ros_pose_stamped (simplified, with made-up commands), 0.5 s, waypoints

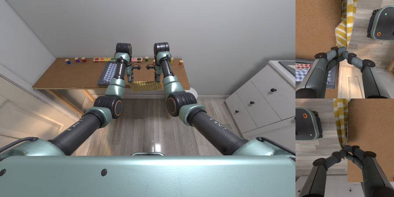R 641 -72 104, 0 1 -100, 100 2 0, 0, tips 0 -5 142, 12 7 145, -12 8 145. L 637 125 103, 0 0 -100, -100 -2 0, 0, tips 0 3 142, 12 -5 145, -12 -5 145. Base. Head 0 56. Camera 126 0 634, 56 0 -83, 0 -100 0
right_pose: {position: {x: 0.6408, y: -0.0717, z: 0.1038}, orientation: {x: -0.698, y: -0.716, z: -0.003, w: 0.001}}
right_gripper: {position: 0.0000}
right_thumb: {thumb_x: 0.0000, thumb_y: -0.0051, thumb_z: 0.1421}
right_index: {index_x: 0.0115, index_y: 0.0067, index_z: 0.1448}
right_middle: {middle_x: -0.0115, middle_y: 0.0079, middle_z: 0.1449}
left_pose: {position: {x: 0.6374, y: 0.1246, z: 0.1030}, orientation: {x: 0.714, y: -0.700, z: 0.001, w: 0.000}}
left_gripper: {position: 0.0000}
left_thumb: {thumb_x: 0.0000, thumb_y: 0.0028, thumb_z: 0.1422}
left_index: {index_x: 0.0115, index_y: -0.0047, index_z: 0.1450}
left_middle: {middle_x: -0.0115, middle_y: -0.0055, middle_z: 0.1450}
base: {forward: 0.0000, left: 0.0000, turn_left: 0.000}
head: {pan: -0.001, tilt: 0.979}

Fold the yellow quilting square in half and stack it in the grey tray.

right_pose: {position: {x: 0.6412, y: -0.0719, z: 0.0666}, orientation: {x: -0.698, y: -0.716, z: -0.003, w: 0.001}}
right_thumb: {thumb_x: 0.0000, thumb_y: 0.0099, thumb_z: 0.1339}
right_index: {index_x: 0.0115, index_y: -0.0076, index_z: 0.1377}
right_middle: {middle_x: -0.0115, middle_y: -0.0064, middle_z: 0.1387}
left_pose: {position: {x: 0.6378, y: 0.1247, z: 0.0656}, orientation: {x: 0.714, y: -0.700, z: 0.001, w: 0.000}}
left_thumb: {thumb_x: 0.0000, thumb_y: -0.0127, thumb_z: 0.1325}
left_index: {index_x: 0.0115, index_y: 0.0093, index_z: 0.1378}
left_middle: {middle_x: -0.0115, middle_y: 0.0089, middle_z: 0.1377}
